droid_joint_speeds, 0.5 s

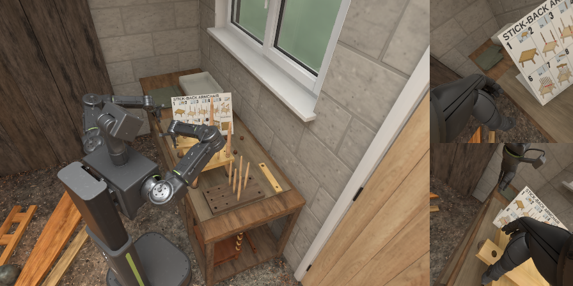R joints 107 5 -113 98 70 -44 62, 473 141 223, 0 0 -100, 70 71 0, 81, tips 12 -10 103, 17 89 104, 3 90 105, -11 89 102, -24 87 86. L joints 112 63 -123 98 66 -61 92, 575 374 217, 6 -21 -98, -71 -70 10, 52, tips 13 -7 104, 17 -72 105, 3 -72 105, -10 -72 102, -23 -74 92. Torso joints 684. Base. Camera -284 -703 1243, 59 43 -68, 60 -80 2

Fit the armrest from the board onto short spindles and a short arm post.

[0.17, 0.43, -0.04, 0.35, 0.10, 0.03, -0.16, 0.00, 0.000, 0.000, 0.000, 0.000, 0.000, 0.000, 0.000, 0.000, 0.000, 0.000, 0.000, 0.000, 0.000, 0.000, 0.000, 0.00, 0.00, 0.00, 0.00, 0.01, 0.00, -0.01, 0.35, 0.000, 0.000, 0.000, 0.000, 0.000, 0.000, 0.000, 0.000, 0.000, 0.000, 0.000, 0.000, 0.000, 0.000, 0.000, -0.002, 0.000, 0.000, 0.000]
